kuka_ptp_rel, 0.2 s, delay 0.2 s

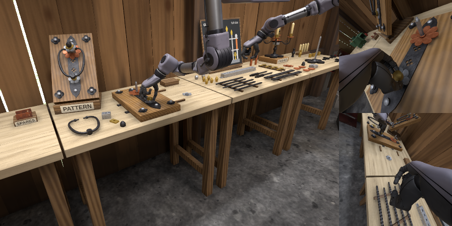R joints -56 63 138 40 -32 -12, 231 -300 1033, 0 0 -100, 62 78 0, 7, tips 15 31 109, 22 61 110, 5 44 74, -11 40 66, -27 37 60. L joints -15 -5 90 -42 -60 73, 351 329 885, 0 2 -100, -52 -85 -2, 30, tips 15 -24 124, 22 -68 125, 5 -70 125, -11 -40 66, -27 -38 59. Torso joints 663. Base. Camera -668 814 1323, 78 -46 -43, -52 -85 -3

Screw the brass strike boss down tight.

R: PTP_REL {A1 0.07, A2 0.00, A3 0.00, A4 0.05, A5 -0.04, A6 -0.03}
R: GRIP(6.3)
L: PTP_REL {A1 -2.26, A2 1.46, A3 2.33, A4 3.37, A5 5.97, A6 -9.08}
L: GRIP(26.2)
L: SET_thumb({thumb_x -0.3, thumb_y 3.9, thumb_z 0.1})
L: SET_index({index_x -0.3, index_y -2.0, index_z 0.1})
L: SET_middle({middle_x 0.0, middle_y 2.4, middle_z 0.0})
